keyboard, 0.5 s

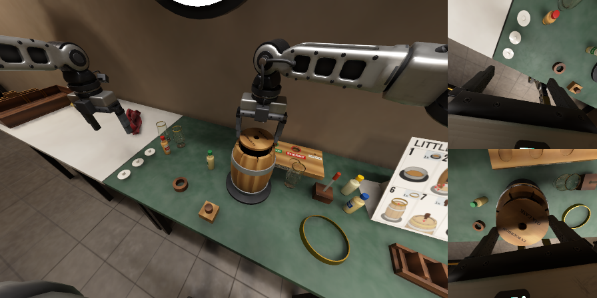R 102 285 361, 0 100 0, 97 0 -24, 103. L -376 295 413, 0 100 0, 99 0 -16, 110. Base. Camera 548, 0 69 73, 100 0 0

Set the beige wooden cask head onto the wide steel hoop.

R> f22 q1 x10
